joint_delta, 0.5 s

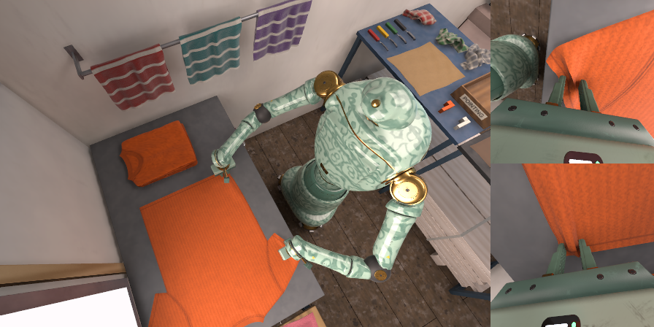R joints 57 24 -48 66 84 -113 -26, 574 -234 794, 1 0 -100, 100 0 1, 26. L joints 55 42 -63 96 93 -108 -9, 473 241 795, -1 0 -100, 100 0 -1, 26. Torso joints 309. Base. Camera 681 187 1996, -18 -32 -93, -89 46 1

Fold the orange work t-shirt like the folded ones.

R500497499493498503495493 L497498501495495506494493 B500500500
